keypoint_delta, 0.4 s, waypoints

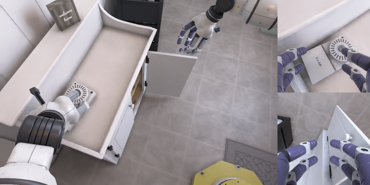R 287 867 767, -41 91 -3, 9 0 -100, 39, tips 29 -32 234, 29 32 234, -29 32 234, -29 -33 234. L -336 678 268, -30 80 52, 85 -2 53, 106, tips 29 67 235, 29 -65 235, -29 -78 233, -29 74 234. Camera 1432, -1 89 45, 100 1 0

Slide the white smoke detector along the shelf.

R500501500499500505500500496t500500500i500500500m500500500r500500500 L516526534548425549490428606t500507499i500491499m500504502r500501500
